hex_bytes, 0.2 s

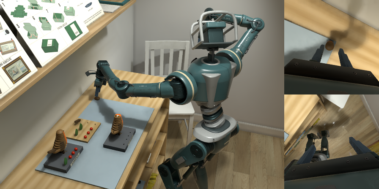R 432 792 1912, 0 100 0, 74 0 68, 110. L -273 1073 1739, -21 98 2, 12 1 99, 47. Base. Camera 1979, 1 53 85, 100 -2 0

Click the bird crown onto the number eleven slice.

8008008008008008000007FF80380F800800800919800800800
